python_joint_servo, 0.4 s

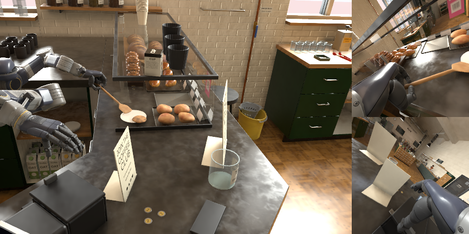R joints -6 109 61 100 -56 -99 -68, 457 -471 201, 36 -11 -93, 88 -29 38, 96, tips 15 -12 123, 21 106 124, 4 106 125, -13 107 122, -28 104 102. L joints 59 98 -74 114 50 -91 90, 528 270 79, 33 1 -94, -77 -57 -28, 1, tips 18 -34 107, 19 -56 108, 7 -45 62, -10 -43 55, -22 -42 50. Torso joints 491. Camera 645 -1258 750, 17 86 -49, 98 -17 5
right.servo_j([-0.099, 1.902, 1.061, 1.745, -0.969, -1.732, -1.185])
right.gripper.move(0.096)
right.move_thumb(0.015, -0.012, 0.123)
right.move_index(0.021, 0.106, 0.124)
right.move_middle(0.004, 0.106, 0.125)
right.move_ring(-0.013, 0.107, 0.122)
right.move_little(-0.028, 0.104, 0.102)
left.servo_j([1.025, 1.713, -1.291, 1.986, 0.879, -1.590, 1.574])
left.gripper.move(0.001)
left.move_thumb(0.018, -0.034, 0.107)
left.move_index(0.019, -0.056, 0.108)
left.move_middle(0.007, -0.045, 0.062)
left.move_ring(-0.010, -0.043, 0.055)
left.move_little(-0.022, -0.042, 0.050)
torso.move(0.491)

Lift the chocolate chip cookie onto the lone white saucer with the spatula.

left.servo_j([1.021, 1.715, -1.292, 1.996, 0.865, -1.593, 1.587])
left.gripper.move(0.000)
left.move_thumb(0.020, -0.043, 0.103)
left.move_index(0.021, -0.048, 0.103)
left.move_middle(0.007, -0.045, 0.063)
left.move_little(-0.022, -0.042, 0.051)
